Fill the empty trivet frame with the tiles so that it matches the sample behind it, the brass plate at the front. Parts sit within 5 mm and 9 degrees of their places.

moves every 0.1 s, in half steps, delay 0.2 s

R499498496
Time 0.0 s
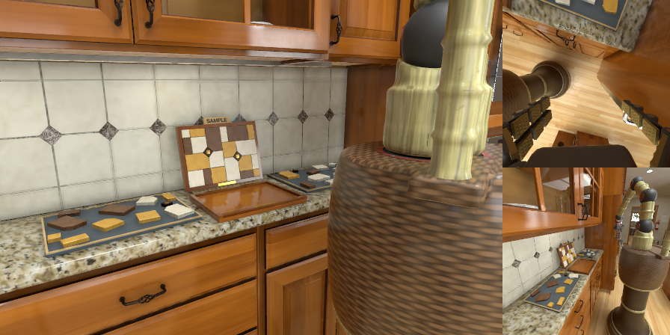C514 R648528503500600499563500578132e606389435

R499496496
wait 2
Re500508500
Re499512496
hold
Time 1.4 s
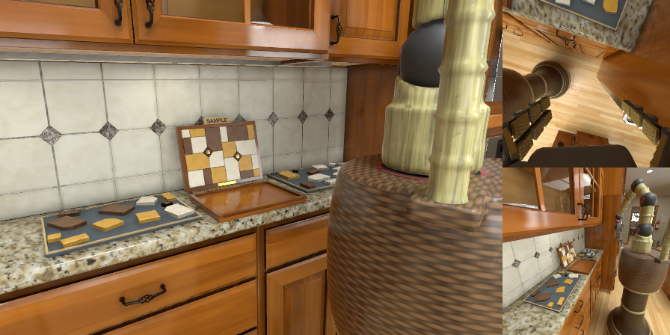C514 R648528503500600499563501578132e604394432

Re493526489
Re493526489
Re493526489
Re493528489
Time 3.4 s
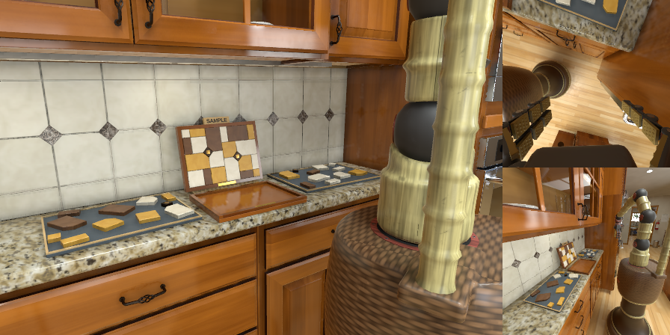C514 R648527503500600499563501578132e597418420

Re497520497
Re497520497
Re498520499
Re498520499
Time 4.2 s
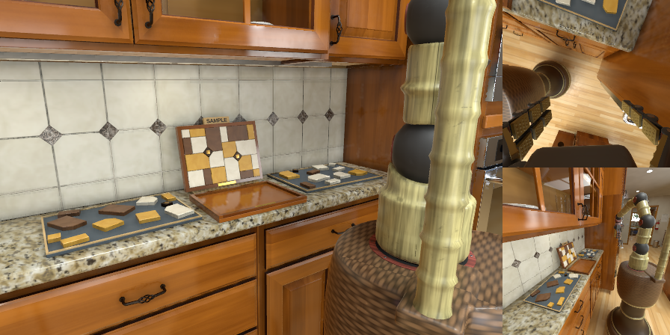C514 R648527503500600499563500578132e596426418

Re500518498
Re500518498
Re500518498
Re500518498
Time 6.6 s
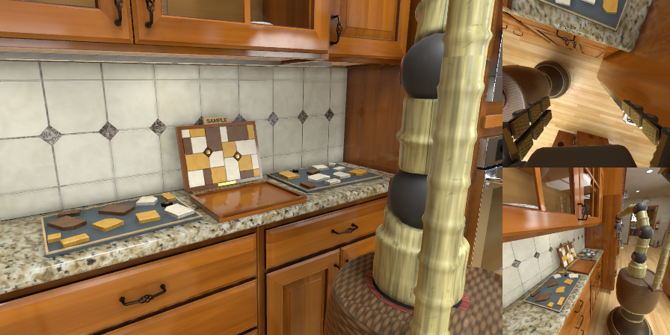C514 R648527503500600499563500578132e594445414

Re500514502
Re500514500
Re500514500
Re500514500
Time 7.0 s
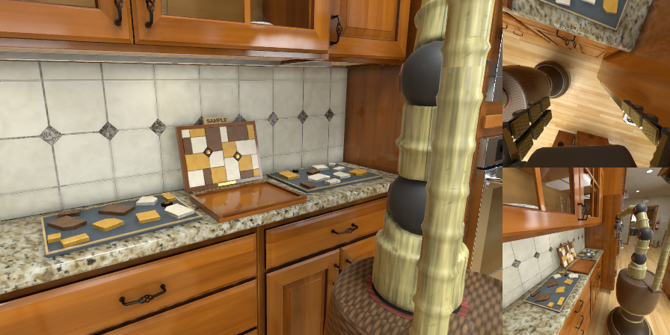C514 R648527503500600499563500578132e593447414

Re500514502
Re500514502
Re500512502
Re500512500
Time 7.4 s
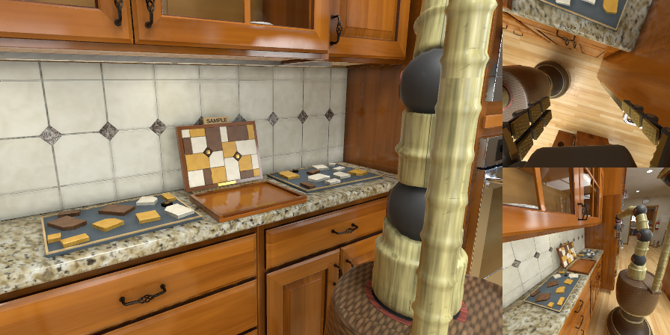C514 R648527503500600499563500578132e593450414

Re500512500
Re500512502
Re500512502
Re500512502
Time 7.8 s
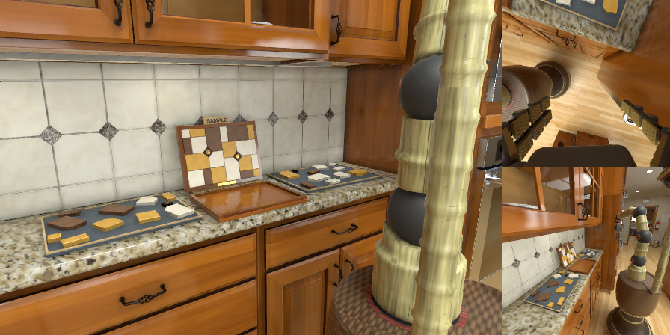C514 R648527503500600499563500578132e593453414

Re500512502
R499498496e500512502
Re500512502
Re500512502
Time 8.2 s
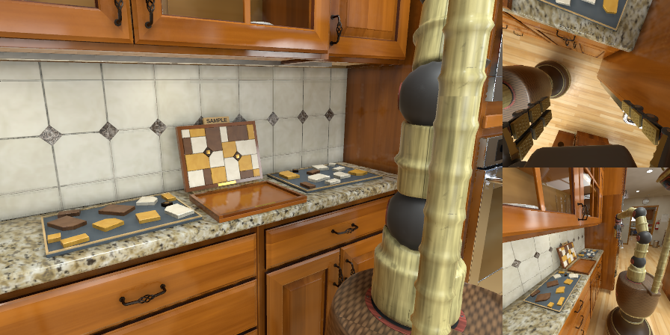C514 R648527503500600499563501578132e593455414

Re500512502
Re500512502
Re500512502
Re500512502
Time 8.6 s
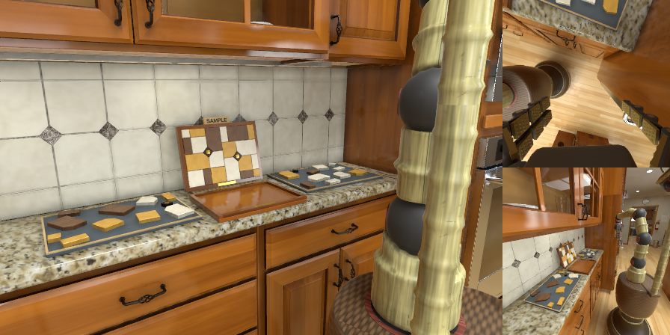C514 R648527503500600499563500578132e593457414

Re500512502
Re500512502
Re500512502
Re500512502
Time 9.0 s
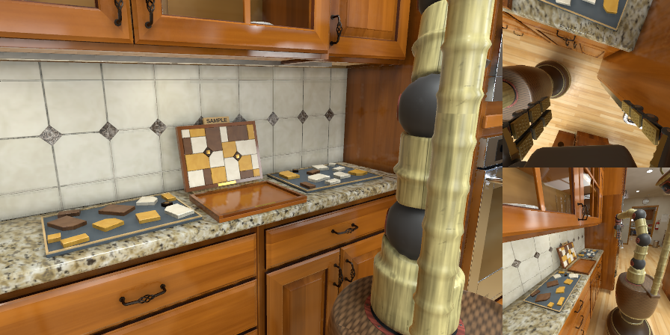C514 R648527503500600499563501578132e593459414

Re500512502
Re500512502
Re500512502
Re500512502
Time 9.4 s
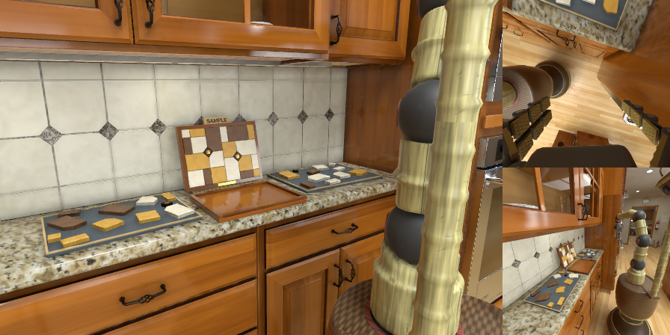C514 R648527503500600499563501578132e593462414

Re500512502
R501498496e500512502
Re500512502
Re503512503
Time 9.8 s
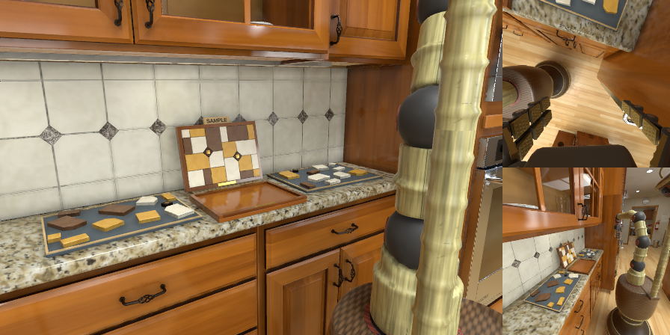C514 R648527503500600499563500578132e593464414

R500498498e503512505
Re503512505
Re503512503
Re503512503
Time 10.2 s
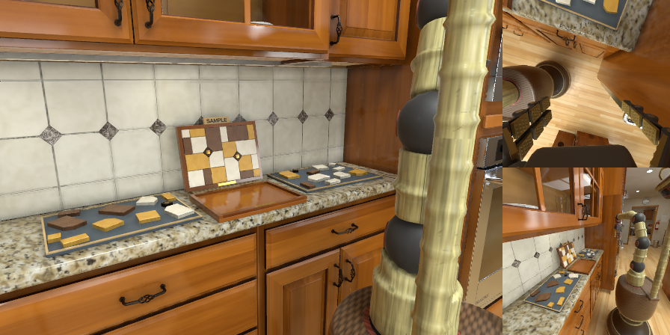C514 R648528503500600499563501578132e593466414

Re503512503
Re503512503
hold
Re503504503
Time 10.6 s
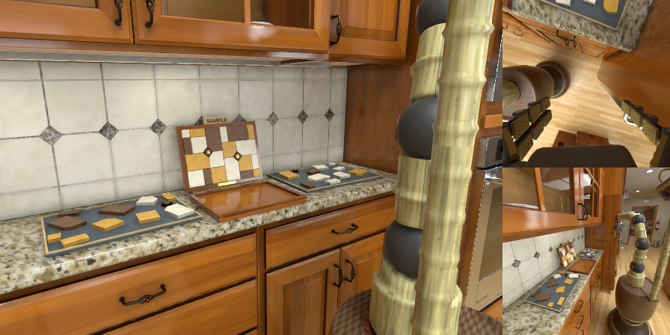C514 R648528503500600499563501578132e593469414

hold
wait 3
R497498497 B499499500
R495498495 B499498500
R494496493 B498497500
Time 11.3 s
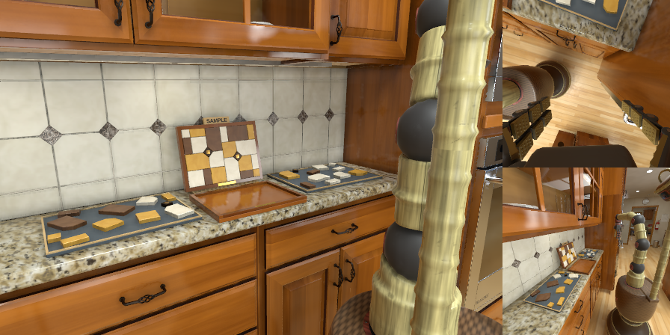C514 R648528503500600499563501578132e594470414

R492496494 B498496500
R490496494 B497495500
R488498493 B496494500
R486498491 B495494500
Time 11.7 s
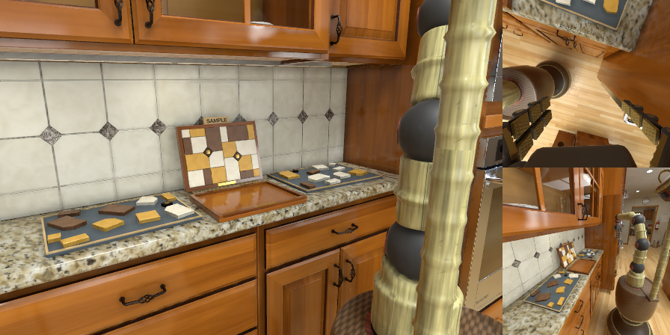C514 R647528503500600499563501578132e594469414

R484496491 B495493500
R479496490 B495492500
R477498491 B494491500
R477498491 B493490500
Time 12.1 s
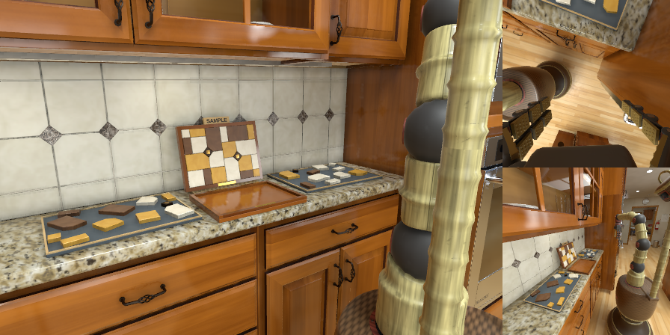C514 R648528503500600499563500578132e595469413

R477496489 B493489500
R477496489 B493489500
R473498488 B492488500
R471496488 B492487500
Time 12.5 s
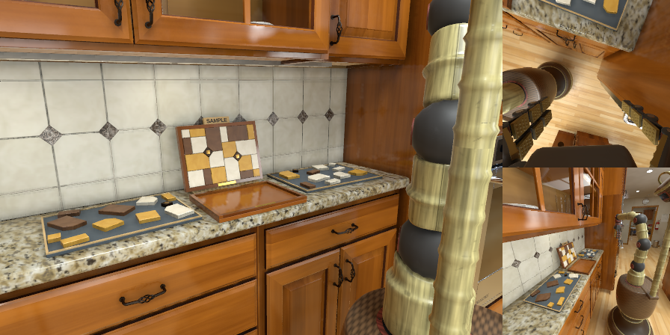C514 R647528503500600499563500578132e598469412

R470496486 B491487500
R471498488 B491487500
R468496485 B491486500
R468496485 B491485500
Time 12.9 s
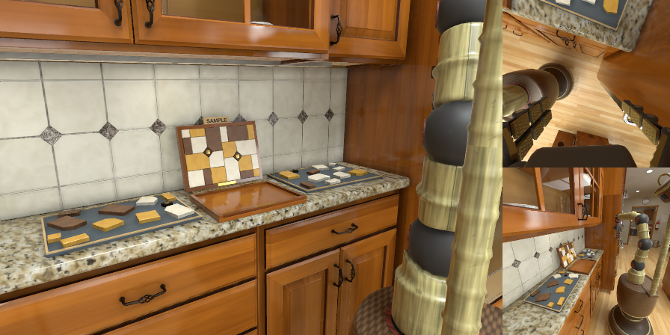C514 R647528503500600499563500578132e601468410

R466498487 B490485500
R466498487 B490485500
R466496485 B490485500
R466496485 B490485500
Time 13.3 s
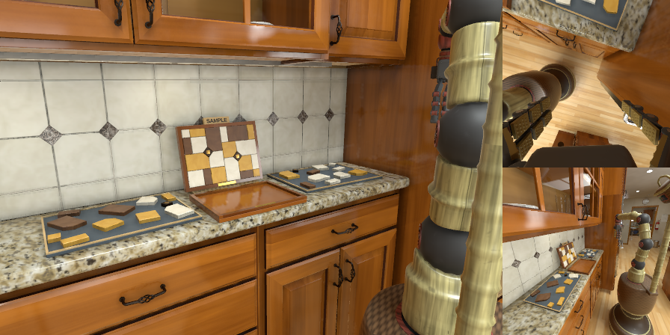C514 R647528503500600499563500578132e605468408

R464496486 B490485501
R466496485 B490485501
R466496485 B490485500
R466498485 B490485500
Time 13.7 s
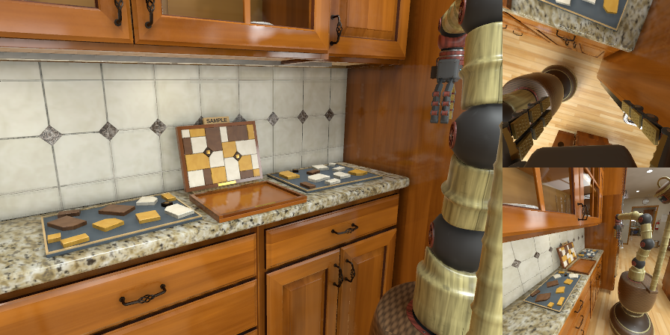C514 R647528503501600499563500578132e610468406

R466498485 B490485500
R466496485 B490485500
R468496487 B490485500
R468496487 B490485500
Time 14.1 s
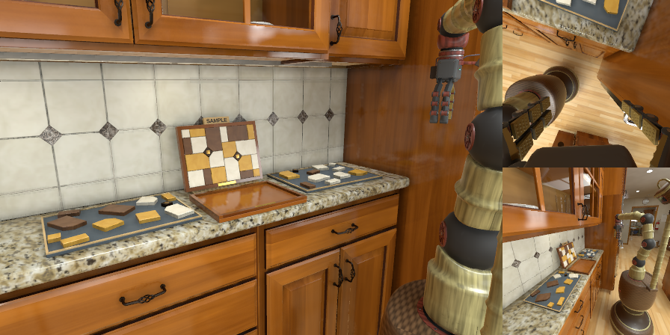C514 R647528503501600499563500578132e616468404

R470498486 B491486500
R471498488 B491487500
R471498488 B492487500
R473496488 B492488500
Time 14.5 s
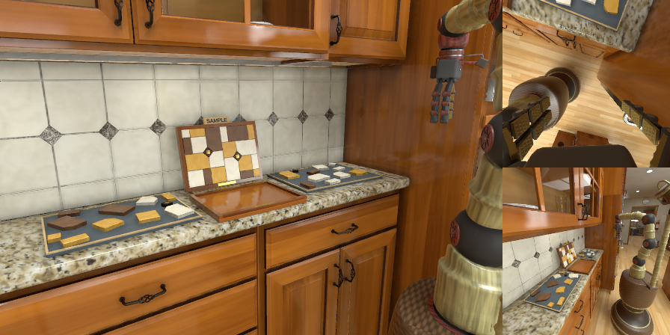C514 R647528503501600499563500578132e622468402

R475496487 B492488500
R475498489 B492489500
R479496490 B493489500
R480496492 B494491500
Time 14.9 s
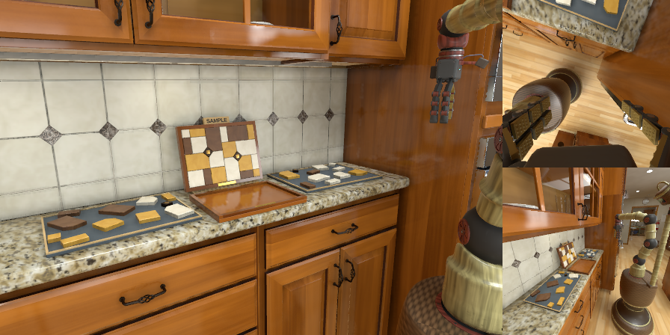C514 R647528503501600499563500578132e627468401

R480496492 B494491500
R481498490 B495492500
R486498491 B495493500
R488498493 B496494500
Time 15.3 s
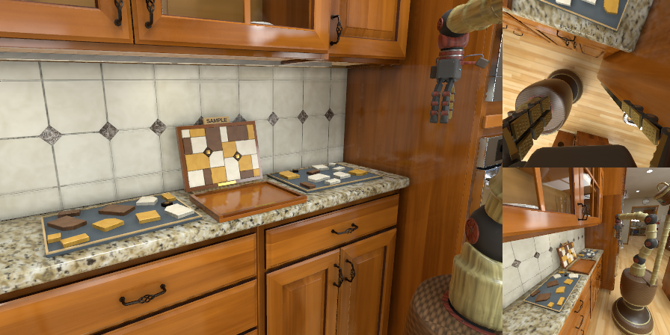C514 R647528503501600499563500578132e632468401

R490498494 B496495500
R492496494 B497495500
R493498496 B498496500
R495496497
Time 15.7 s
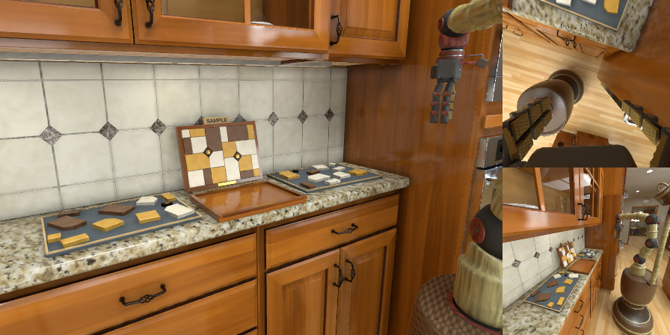C514 R647528503500600499563500578132e635468400

R498498499 B499499500
hold
hold
hold
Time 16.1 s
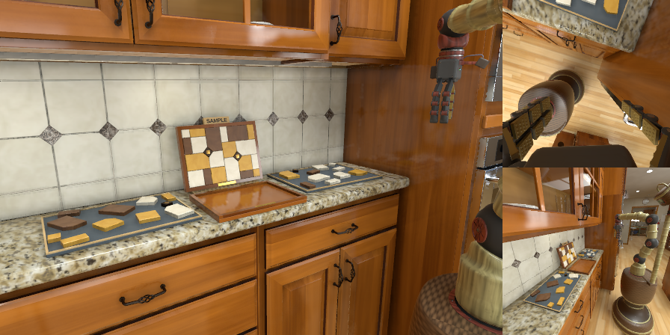C514 R647528503500600499563500578132e636468400

hold
R495508505500498500494
R491520512500494500488
R481538523500488500500
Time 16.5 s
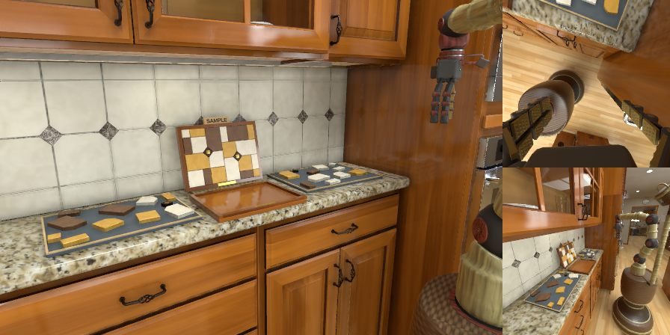C514 R647528503500600499563500578132e636468400

R473550533500484500482
R463564545500480500500
R455572556500478502481
R450576561502476501500
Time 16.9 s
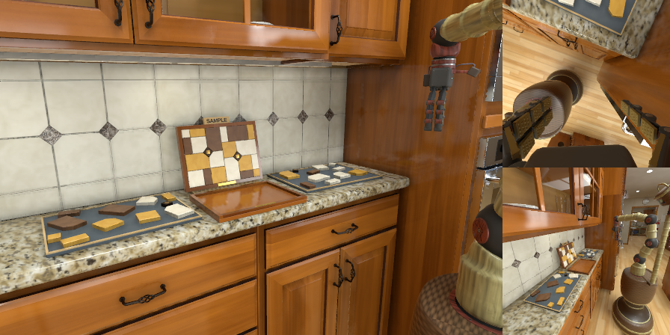C514 R643535507501600499557500582127e637468404

R447572564502476501490
R444566566502476501500
R441560571502476501490
R438554576502474501500
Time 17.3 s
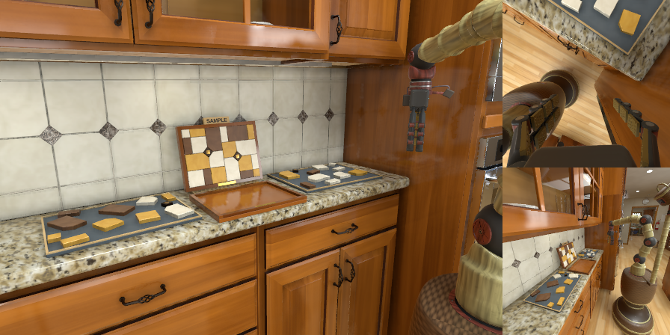C514 R633550520501600499543501590105e637469417

R436548577502474501491
R434540579502476501500
R432534579502476501491
R431526584502476501500
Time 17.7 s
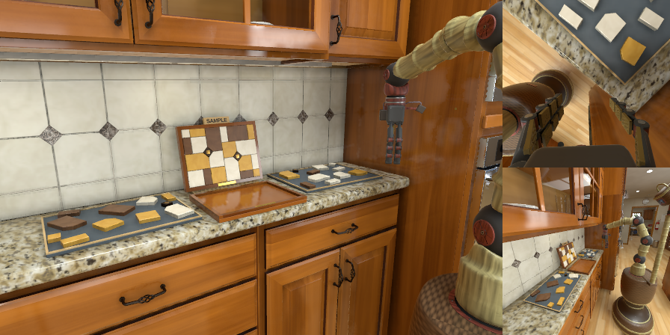C514 R621562535501600499526501597092e635472434

R429520584502476501491
R428514587502476501500
R427510585502474501490
R428506587503474503500
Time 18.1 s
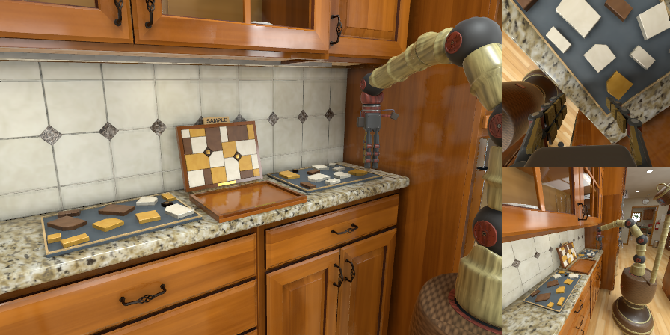C514 R607569552501600499510501600080e629478453

R430502586503476503491
R430498586502476501500
R429496584502476501500
R432496579502478501500
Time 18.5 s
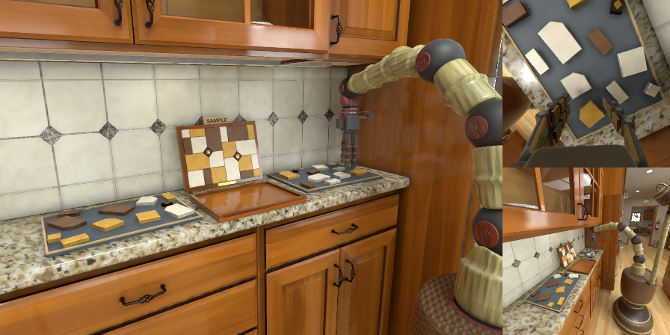C514 R592572570500600499492501600067e621487471

R441496571502480501500
R452494558502482501500
R463494544502486501500
R476494528502492501500
